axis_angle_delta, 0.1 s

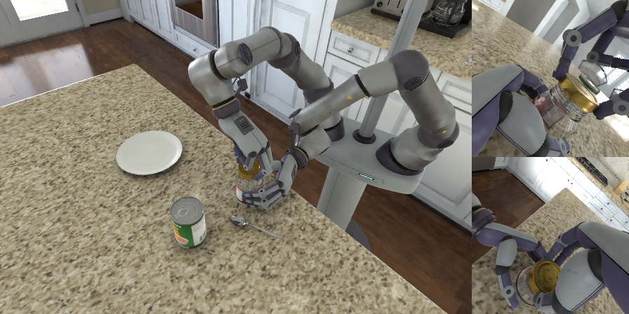R 582 -148 120, 0 0 -100, 14 99 0, 52, tips 16 16 137, 26 84 138, 6 86 138, -11 28 70. L 589 -153 49, 66 -71 -25, -74 -68 0, 59, tips 17 -11 137, 26 -86 138, 5 -87 138, -15 -90 134. Camera 1035 133 666, -58 -42 -70, -59 81 1

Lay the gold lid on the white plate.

right position: 0.0 -0.1 0.4; rotation: 0.01 0.14 -0.99 0.3; gripper: 3.7; thumb: 0.1 3.1 -0.7; index: -0.1 -1.6 -0.3; middle: 0.0 -1.6 -0.4; ring: 0.0 0.0 0.0
left rotation: -0.96 0.20 0.21 0.1; gripper: 4.4; thumb: 0.1 -3.2 -0.6; index: -0.1 1.6 -0.3; middle: 0.0 1.1 -0.3; ring: 0.0 0.4 0.0
